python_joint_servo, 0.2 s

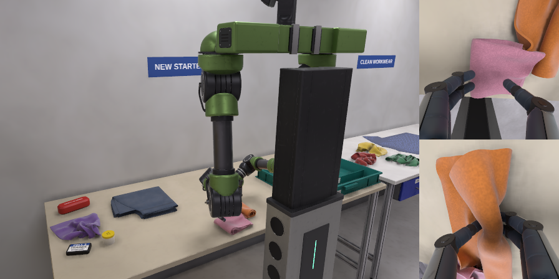R joints 4 8 67 57 -86 75, 487 -120 24, 0 29 -96, 1 -96 -29, 14, tips 0 -15 144, 12 16 145, -12 15 145. L joints -23 -22 107 47 -66 106, 303 27 72, 1 -15 -99, 9 -98 15, 49, tips 0 33 146, 12 -32 147, -12 -32 147. Torso joints 788. Base. Camera -757 761 815, 82 -49 -28, -51 -86 0
right.servo_j([0.076, 0.133, 1.176, 0.987, -1.496, 1.308])
right.gripper.move(0.014)
right.move_thumb(0.000, -0.015, 0.144)
right.move_index(0.012, 0.016, 0.145)
right.move_middle(-0.012, 0.015, 0.145)
left.servo_j([-0.403, -0.388, 1.875, 0.812, -1.146, 1.849])
left.gripper.move(0.049)
left.move_thumb(0.000, 0.033, 0.146)
left.move_index(0.012, -0.032, 0.147)
left.move_middle(-0.012, -0.032, 0.147)
torso.move(0.788)
base.move(0.000, 0.000, 0.000)

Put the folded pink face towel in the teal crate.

right.servo_j([0.076, 0.134, 1.174, 0.988, -1.496, 1.307])
right.gripper.move(0.000)
right.move_thumb(0.000, -0.007, 0.140)
right.move_index(0.012, 0.010, 0.143)
right.move_middle(-0.012, 0.009, 0.143)
left.servo_j([-0.332, -0.404, 1.878, 0.817, -1.211, 1.778])
left.gripper.move(0.050)
left.move_thumb(0.000, 0.034, 0.146)
left.move_index(0.012, -0.033, 0.147)
left.move_middle(-0.012, -0.033, 0.147)
